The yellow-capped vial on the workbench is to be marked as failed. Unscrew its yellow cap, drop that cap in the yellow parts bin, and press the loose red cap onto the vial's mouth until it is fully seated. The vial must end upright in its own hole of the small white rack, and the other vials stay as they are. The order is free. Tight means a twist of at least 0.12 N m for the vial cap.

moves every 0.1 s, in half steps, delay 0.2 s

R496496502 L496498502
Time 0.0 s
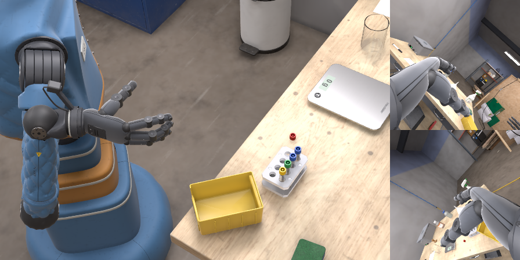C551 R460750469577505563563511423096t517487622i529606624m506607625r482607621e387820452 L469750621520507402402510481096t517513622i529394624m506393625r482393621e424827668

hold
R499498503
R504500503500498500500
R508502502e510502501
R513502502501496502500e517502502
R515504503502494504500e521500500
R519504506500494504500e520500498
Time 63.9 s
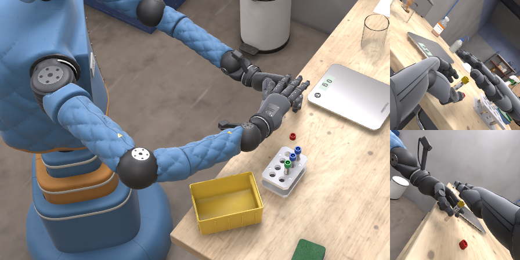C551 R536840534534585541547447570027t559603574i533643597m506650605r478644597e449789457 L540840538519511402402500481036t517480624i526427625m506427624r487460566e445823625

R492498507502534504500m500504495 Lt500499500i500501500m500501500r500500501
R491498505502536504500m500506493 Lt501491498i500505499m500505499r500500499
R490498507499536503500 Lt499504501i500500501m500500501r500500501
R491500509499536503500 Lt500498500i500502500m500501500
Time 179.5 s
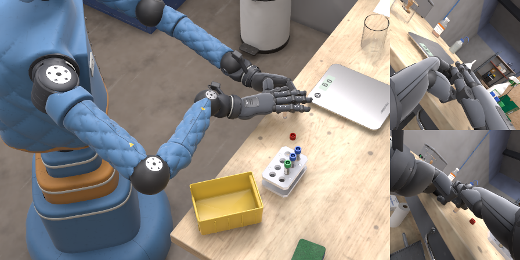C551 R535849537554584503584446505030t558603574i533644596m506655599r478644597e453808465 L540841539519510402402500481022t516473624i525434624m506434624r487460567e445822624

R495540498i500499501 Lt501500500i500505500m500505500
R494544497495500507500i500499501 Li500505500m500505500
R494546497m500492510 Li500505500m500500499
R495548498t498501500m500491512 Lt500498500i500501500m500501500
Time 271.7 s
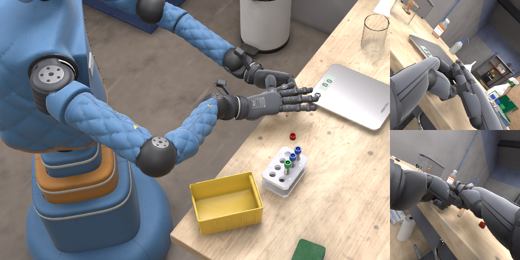C551 R540849542555581521583445496030t558603574i534644595m506654600r478644597e459796469 L542840541519509402402500481007t516465623i525441625m506441624r487458557e447820624

Rm500498504
Rm500494509
Rm500490512 Lt506470486m500513493r500499499
Rm500491511
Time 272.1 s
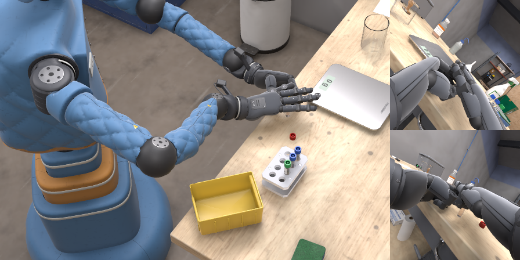C551 R540849542555581521583445496031t558603574i534644595m506656598r478644597e459796469 L542840541519509402402500481007t516465623i525441625m506442624r487458557e447820624

Rm500490510
hold
Rm500498502
Rm500505495 Lt504477491i499512495m500510496
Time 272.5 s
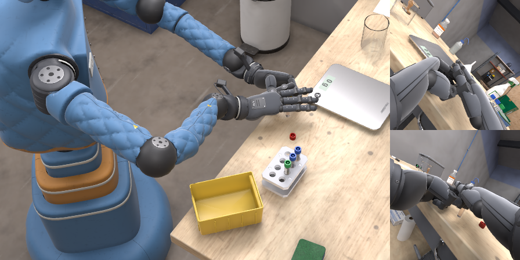C551 R540849542555581521583445495026t558603574i534644595m506647608r478644597e459796469 L542840541519509402402500481007t517465623i525441625m506442624r486457556e447820624

Rm500509490 Lt501492498i500504499m500503499
Rm500508491 Lt500501500i500499500m500499500
Rm500507491 Lt500501500i500499500
Rm500503496 Lt500501500i500498500m500499500
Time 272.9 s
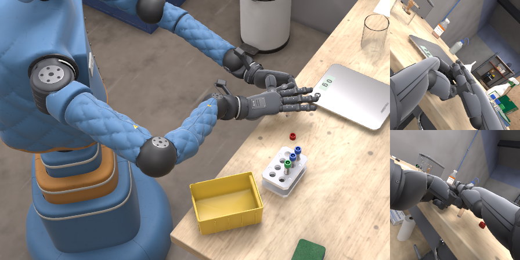C551 R540849542555581521583445496029t558603574i534644595m506653601r478644597e459796469 L542840541519509402402500481009t517466623i525440625m506441624r486457556e447820624

Lt500501500i500498500m500498500
Lt500505500i501495500m500494500r500501502
Rm500499501 Lt500506500i501494500m500492500r500501505
Rm500498502 Lm500495500r500501505
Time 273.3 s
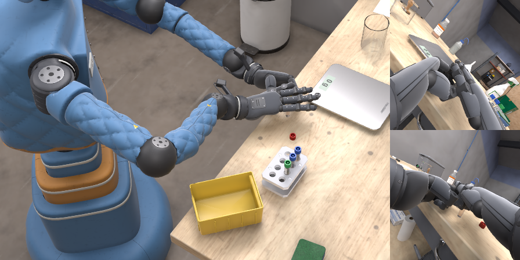C551 R540849543555581521583445496031t558603574i534644595m506657596r478644597e459796469 L541840541519509402402500481014t516468624i525438625m506438624r486457556e447819623

Rm500499502 Li500498500m500499500r500501505
Rm500502498 Lr500501505
R493556490m500503495 Lr500501504
R493552490e504506507 Lr500501503
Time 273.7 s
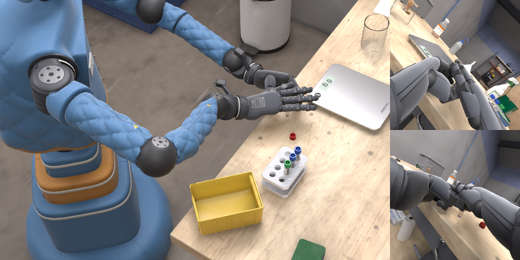C551 R540849543555581521583445496030t558603574i534644595m506655599r478644597e459796469 L541840541519509402402500481025t516474623i525432625m506432624r487459563e447819623

R493544490499502512500m500503495
R492536493m500504494
R493528490494500510500
R493520488489500508500m500504494
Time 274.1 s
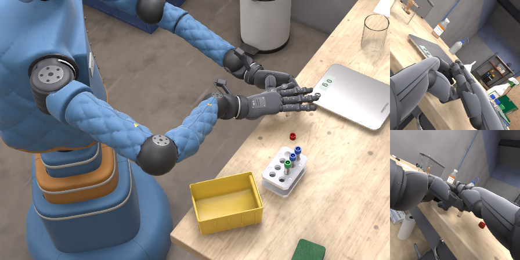C551 R540849542554582520584446496031t558603574i533644596m506656598r478644597e459795469 L542840541519509402402500481025t516474623i525432625m506433624r487460566e447819623

R493514488488500507500m500502497
R497510490489500504500m500499501
R496506493489500504500m500495507
R496500493489500504500m500493509
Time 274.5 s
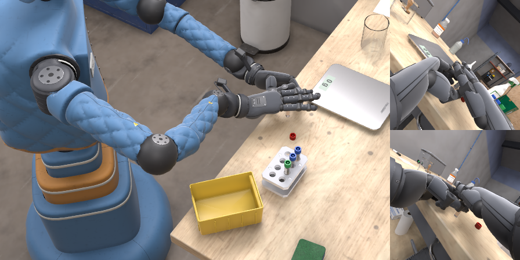C551 R539848540552584514585447500030t558603574i533639601m506660593r478644597e459793468 L542840540519509402402500481025t516474623i525432625m506433624r487460566e447819623

R496496493490500503500
R497494495492500502500
R498494496493500499500
R498494501
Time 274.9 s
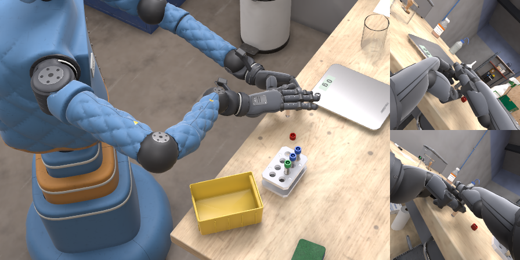C551 R539847538551586508586449504025t558603574i532636604m506652602r478644597e459791468 L542840540519509402402500481025t516474623i525432625m506433624r487460566e447819623

R498494501497500499500
hold
hold
Rm500500499
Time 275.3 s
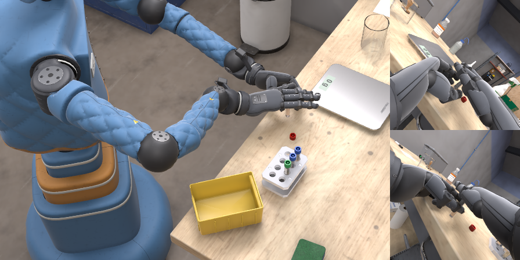C551 R540846538551586506586448505024t558603574i532635605m506652602r478644597e459790468 L542840540519509402402500481025t516474623i525432625m506433624r487460566e447819623

hold
Rm500501499
hold
R498500501
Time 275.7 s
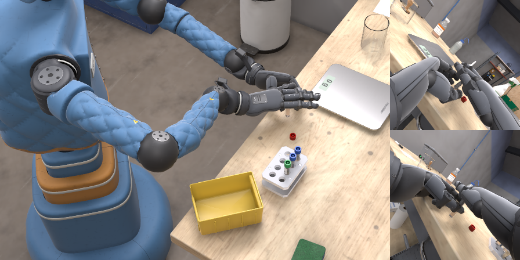C551 R540846538551586505586448505024t558603574i532635605m506652601r478644597e459790468 L542840540519509402402500481025t516474623i525432625m506433624r487460566e447819623

hold
hold
hold
R496498502i501506493
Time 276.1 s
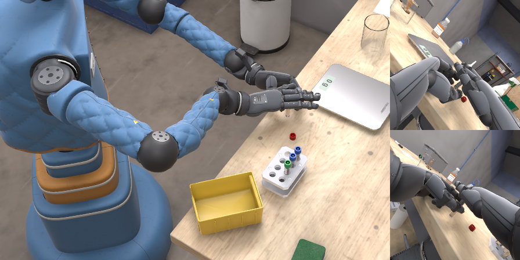C551 R540847538551586505586448505025t558603574i532635605m506653601r478644597e459790468 L542840540519509402402500481025t516474623i525432625m506433624r487460566e447819623

Ri501507492
Ri501505494
Ri500503496
hold
